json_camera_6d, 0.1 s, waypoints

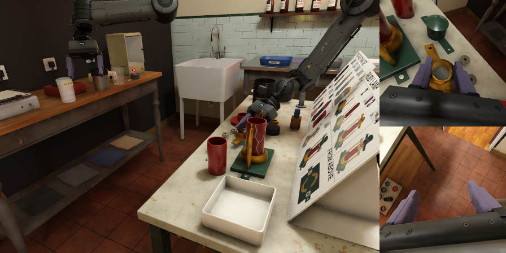R -381 -195 884, 15 97 -18, -98 12 -18, 94. L 196 12 874, -72 69 -4, -38 -36 85, 41. Base. Camera 415, -4 -91 -40
{"right": {"position": [-0.381, -0.195, 0.884], "rotation": [0.152, -0.203, -0.967, -0.977, 0.120, -0.179], "gripper": 0.094}, "left": {"position": [0.196, 0.012, 0.874], "rotation": [-0.574, -0.630, -0.523, -0.383, -0.358, 0.851], "gripper": 0.041}, "base": [0.000, 0.000, 0.000]}

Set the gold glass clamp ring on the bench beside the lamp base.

{"right": {"position": [-0.381, -0.195, 0.884], "rotation": [0.152, -0.203, -0.967, -0.977, 0.120, -0.179], "gripper": 0.094}, "left": {"position": [0.196, 0.020, 0.877], "rotation": [-0.574, -0.630, -0.523, -0.383, -0.358, 0.851], "gripper": 0.031}, "base": [0.000, 0.000, 0.000]}
